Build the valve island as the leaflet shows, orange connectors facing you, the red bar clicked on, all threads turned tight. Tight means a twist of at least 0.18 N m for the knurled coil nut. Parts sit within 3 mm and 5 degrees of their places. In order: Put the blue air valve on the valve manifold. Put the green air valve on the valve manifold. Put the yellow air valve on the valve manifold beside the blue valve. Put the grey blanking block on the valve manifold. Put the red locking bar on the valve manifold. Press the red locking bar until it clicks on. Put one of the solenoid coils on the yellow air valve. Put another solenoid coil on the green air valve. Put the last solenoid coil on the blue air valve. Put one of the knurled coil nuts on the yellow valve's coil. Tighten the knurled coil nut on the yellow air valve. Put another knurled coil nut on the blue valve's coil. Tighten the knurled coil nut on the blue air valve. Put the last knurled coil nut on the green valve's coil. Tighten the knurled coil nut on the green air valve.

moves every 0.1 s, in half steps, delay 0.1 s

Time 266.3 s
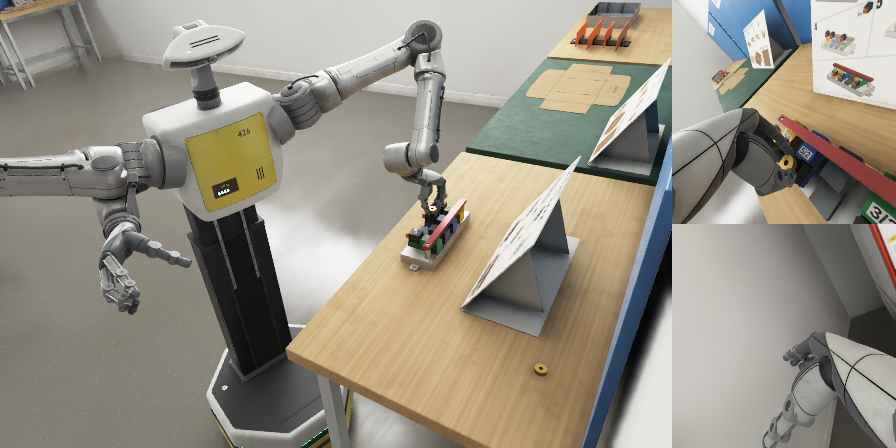C535 R410631410584531454458483411103t509490633i525612635m507613635r489613631e297596456 L549714561499600500418499443017t516466634i526433635m506433635r489453560e550606605

Lt499493498i499503499m500504499
L497500503499500497500t500501500i500499500m500500501
L499500504499474497500m500499500
L499498504498434499500i500499500
L499498502500404500500t500500499i500499500m500499499
L500498500500394500500t500501500i500499500m500498500e510512463
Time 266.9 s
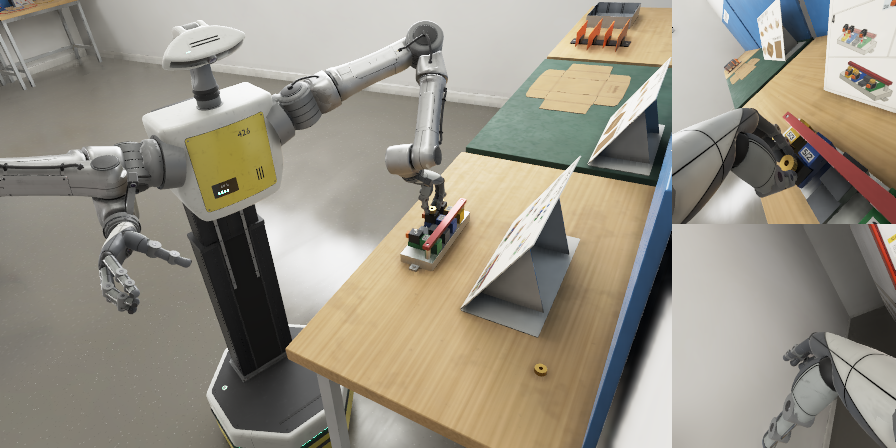C535 R409631410583531454458483411103t509490633i525612635m507613635r489613631e297596456 L549714562500600499432500427021t515469634i526431635m506431635r489453560e551607603

L502500501502394501500t500502500i500497500m500497500
L502498501500394500500i500498500
L499498502499394502500i500498500m500498500r500501502
L499498502497394501500r500502505
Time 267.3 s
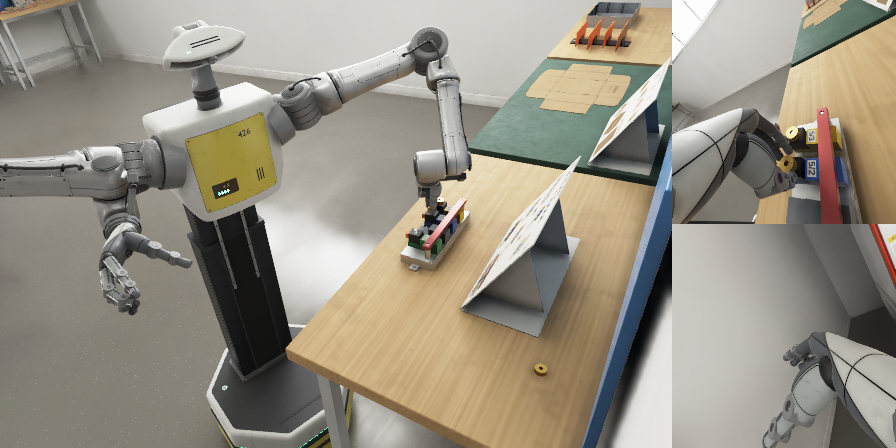C535 R410631409583531454458483411103t509490633i525612635m507613635r489613631e297596456 L549714561501600500501500400026t515471634i526429635m506429635r489453560e552609598

L501500503497396501500i500499500m500499500r500503507e495508526
L501498503498394499500r500502507
L501498503498394499500r500501505
L499500504497394501500i499500500r500500504
